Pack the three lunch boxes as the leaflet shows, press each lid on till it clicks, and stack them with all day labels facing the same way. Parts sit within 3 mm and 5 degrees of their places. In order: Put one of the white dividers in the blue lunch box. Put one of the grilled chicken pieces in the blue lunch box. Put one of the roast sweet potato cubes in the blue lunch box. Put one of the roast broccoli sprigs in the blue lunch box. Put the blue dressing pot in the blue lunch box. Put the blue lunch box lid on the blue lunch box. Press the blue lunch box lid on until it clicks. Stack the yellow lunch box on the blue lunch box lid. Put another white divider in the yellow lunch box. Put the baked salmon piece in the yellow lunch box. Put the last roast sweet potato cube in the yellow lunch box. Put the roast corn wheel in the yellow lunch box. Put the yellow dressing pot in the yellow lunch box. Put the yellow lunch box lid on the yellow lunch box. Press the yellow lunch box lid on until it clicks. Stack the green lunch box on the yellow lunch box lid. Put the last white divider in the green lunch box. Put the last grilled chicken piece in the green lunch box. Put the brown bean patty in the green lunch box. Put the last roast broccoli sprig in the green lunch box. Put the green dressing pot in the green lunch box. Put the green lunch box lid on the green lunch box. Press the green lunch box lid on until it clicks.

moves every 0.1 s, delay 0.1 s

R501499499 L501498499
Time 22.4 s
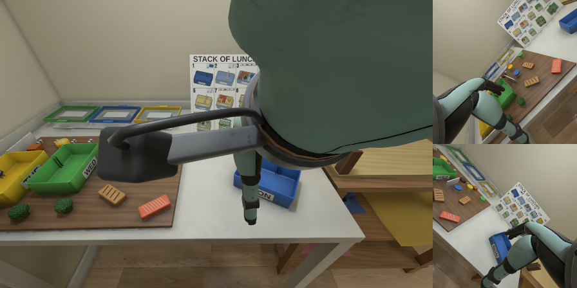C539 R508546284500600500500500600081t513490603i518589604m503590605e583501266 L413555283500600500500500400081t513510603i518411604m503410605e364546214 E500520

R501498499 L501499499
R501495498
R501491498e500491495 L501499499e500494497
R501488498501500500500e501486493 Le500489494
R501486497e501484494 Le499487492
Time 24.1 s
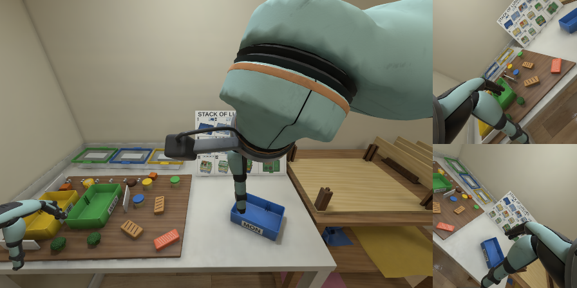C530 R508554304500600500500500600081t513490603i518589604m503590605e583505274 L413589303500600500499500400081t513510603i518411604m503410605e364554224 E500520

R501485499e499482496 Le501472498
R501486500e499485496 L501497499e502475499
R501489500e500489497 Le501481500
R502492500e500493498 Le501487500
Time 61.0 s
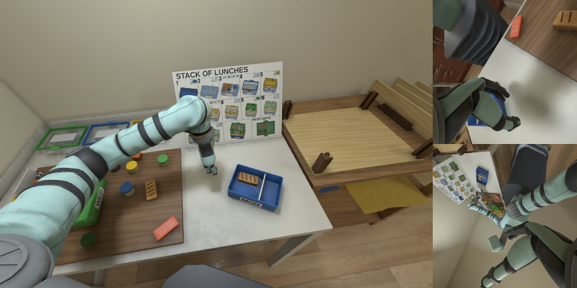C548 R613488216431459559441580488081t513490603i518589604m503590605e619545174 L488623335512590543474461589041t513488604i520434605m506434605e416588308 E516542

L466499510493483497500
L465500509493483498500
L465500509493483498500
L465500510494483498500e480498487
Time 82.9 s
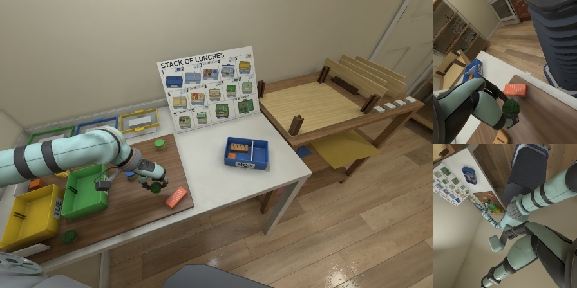C548 R613488216431459559442580488081t513490603i518589604m503590605e620545174 L450625315483598496404482480019t513483604i513440605m505462553e373564275 E516542

L523497512501481500500
L523497512500481500500
L523496513500481499500
L523496512501481499500e519520518
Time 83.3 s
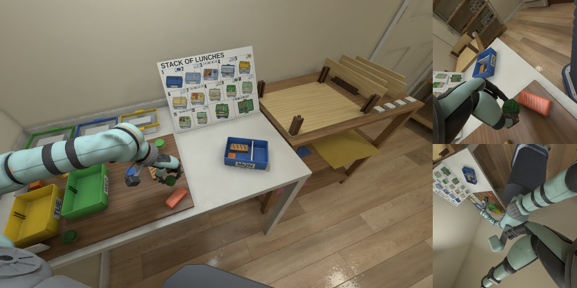C548 R613488216431459559442580488081t513490603i518589604m503590605e620545174 L460624320484598491413482454019t513483604i513440605m505462553e379572283 E516542

L523497512501481500500
L523497512500481500500
L523496512500481500500
L522496512501481500500
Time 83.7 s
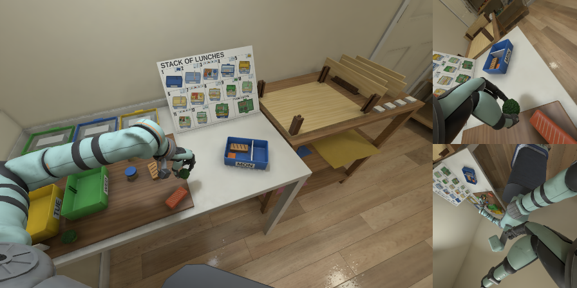C548 R613488216431459559442580488081t513490603i518589604m503590605e619545174 L471623326487598487430482431019t513483604i513440605m505462553e388579292 E516542

L522497512501481500500
L522497512501481499500
L523497512501482499500
L523497512500482500500
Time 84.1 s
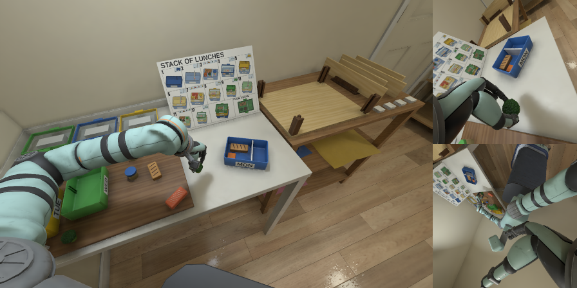C548 R613488216431459559442580488081t513490603i518589604m503590605e619545174 L481622332492598485453483414019t513483604i513440605m505462553e399583300 E516542

L522496512500481500500
L522496512501481500500
L522497512501481500500
L522497512500481500500
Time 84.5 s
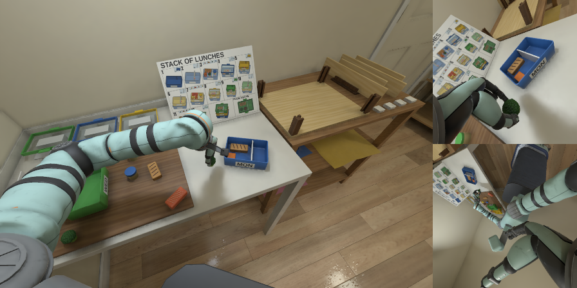C548 R613488216431459559442580488081t513490603i518589604m503590605e619545174 L491621337496598483479482404019t513483604i513440605m505462553e413584308 E516542

L522497512500482499500
L522497512501482499500
L521496512501481500500e534498508
L522496512501481500500
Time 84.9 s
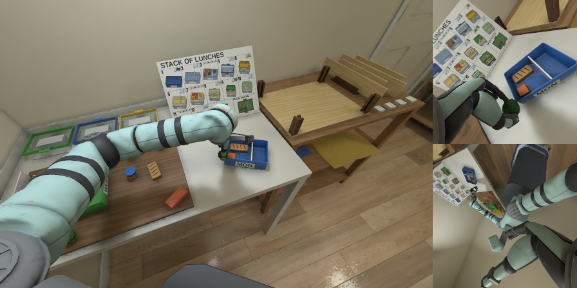C548 R613488216431459559442580488081t513490603i518589604m503590605e619545174 L502621343501598482507482402019t513483604i513440605m505462553e427583314 E516542

L522497511501482500500
L522497511501482500500
L522497511500482499500
L519499510500483499500
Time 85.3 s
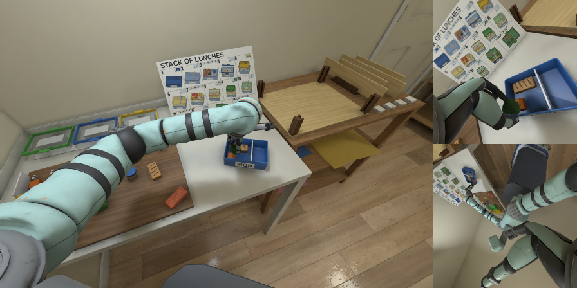C548 R613488216431459559442580488081t513490603i518589604m503590605e619545174 L512620348506598484534483408019t513483604i513440605m505462553e443580316 E516542

L515502509501486500500
L510505505501490500500
L505507502501494499500
L501504501
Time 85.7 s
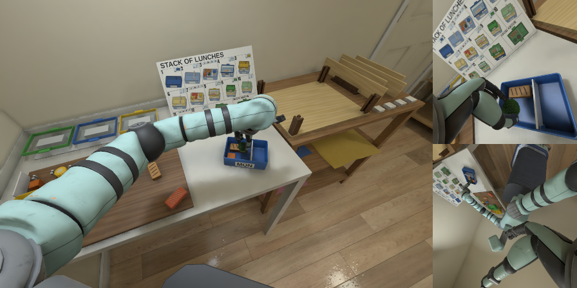C548 R613488215431459559441580488081t513490603i518589604m503590605e619545174 L518622352509598485552483416019t513483604i513440605m505462553e454578316 E516542

hold
L498498499500500500500
hold
hold
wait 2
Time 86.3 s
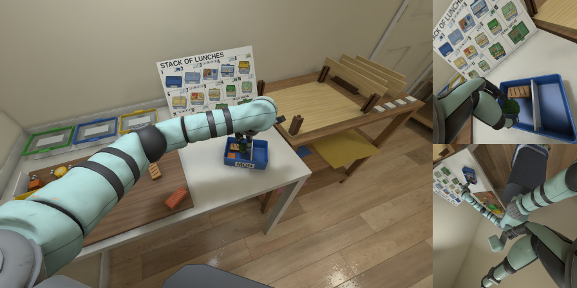C548 R613488215431459559441580488081t513490603i518589604m503590605e619545174 L519623352509598485552483417019t513483604i513440605m505462553e455578316 E516542

hold
hold
L499498499
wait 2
L499502499500496500500
L499507499500492500500
L499515499500492500500
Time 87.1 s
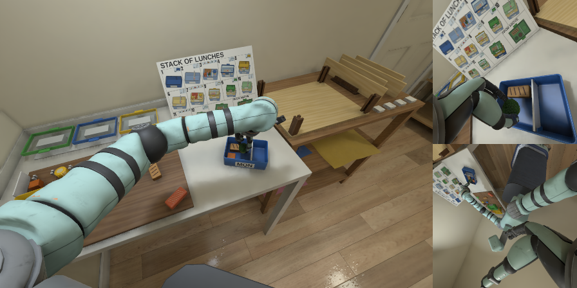C548 R613488215431459559442580488081t513490603i518589604m503590605e619545174 L519624352510598486556483419019t513483604i513440605m505462553e456579316 E516542

L499522499500495500500
L498522499
L498518499
L499513499
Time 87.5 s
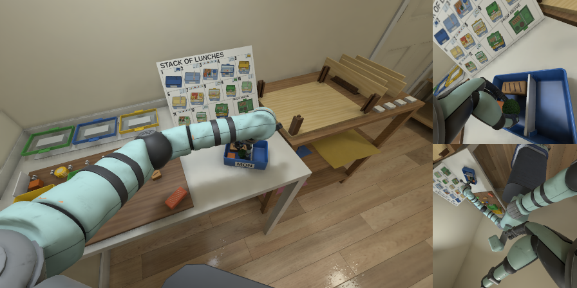C548 R613488215431459559441580488081t513490603i518589604m503590605e619545174 L519633352510598486561483423019t513483604i513440605m505462553e458582314 E516542

L499509499t500490498i501510498
L499504499t500497500i500503500
Lt500501500i500499500
L498499499t500501500i500499500
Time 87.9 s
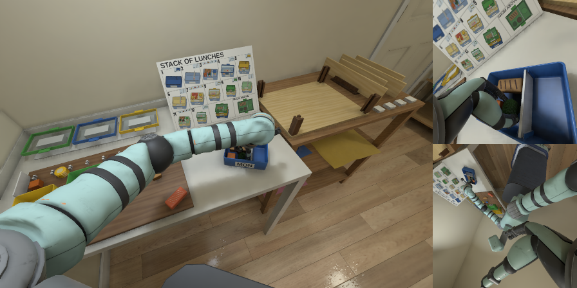C548 R613488215431459559442580488081t513490603i518589604m503590605e619545174 L519637352510598486561483422020t513483604i512440605m505462553e458584313 E516542

Lt500502500i500498500
Lt500502500i500498500
Lt500503500i500497500
hold
Lt500501500i500498500m500501502
Lm500500505
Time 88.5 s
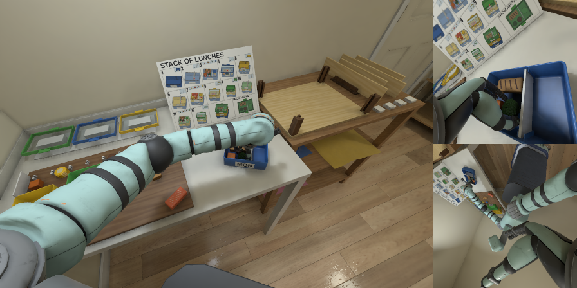C548 R613488216431459559442580488081t513490603i518589604m503590605e619545174 L519637352510598486561483422025t513487604i512436605m505462553e458585313 E516542

Lm500500505
L498498500497500497500m500500505
L498497500494500495500m500500505
L498497499493500494500i500499500
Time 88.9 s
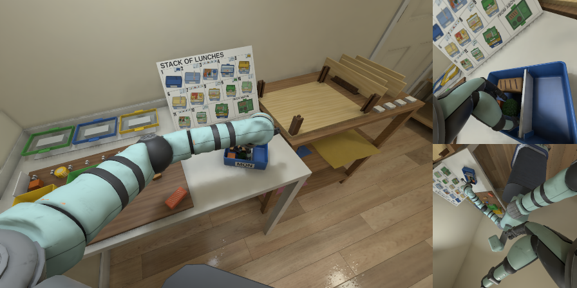C548 R613488215431459559441580488081t513490603i518589604m503590605e619545174 L518637352512598484560480423026t513487604i512435605m505463558e457585313 E516542

L499497499493500494500m500500503
L499497499493500494500
L499497499493500494500
L499497499493500494500
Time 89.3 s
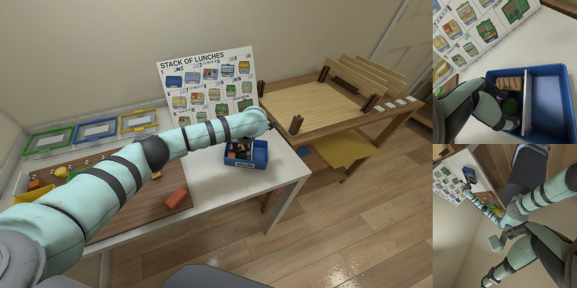C548 R613488215431459559442580488081t513490603i518589604m503590605e619545174 L519636351520594474558467426026t513487604i512434605m505463562e455585313 E516542

L500497499494500495500
L500497499496500497500
L499498498
hold
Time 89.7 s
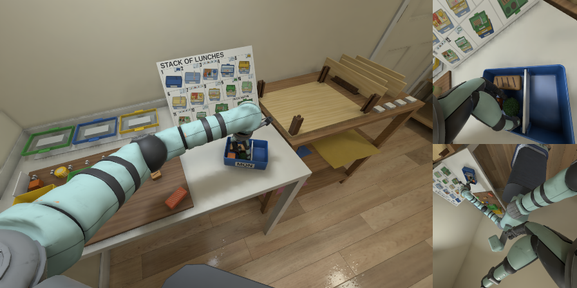C548 R613488215431459559442580488081t513490603i518589604m503590605e619545174 L519636351527590466556457429026t513487604i512434605m505463562e454585313 E516542

hold
L498498501
L497498502
hold
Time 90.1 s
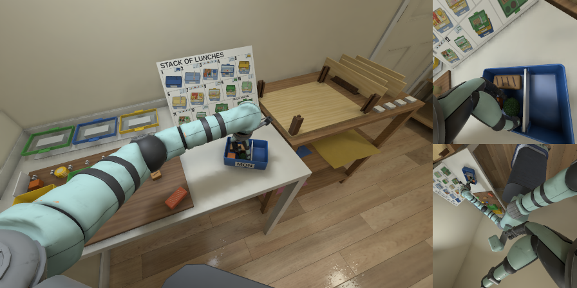C548 R613488215431459559442580488081t513490603i518589604m503590605e619545174 L519636351527590466556456429026t513487604i512434605m505463562e454585313 E516542

L498498500
hold
hold
L499487499
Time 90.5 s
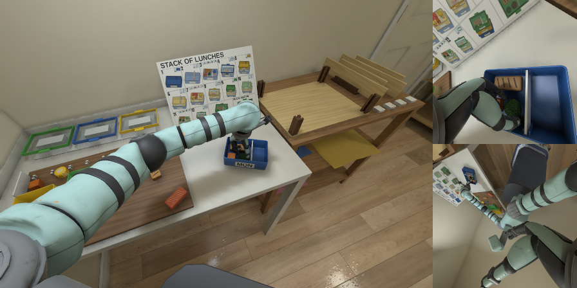C548 R613488215431459559442580488081t513490603i518589604m503590605e619545174 L519635352527590466556456429026t513487604i512434605m505463562e454585313 E516542

L499476499
L499469499
L499466499
L499468499
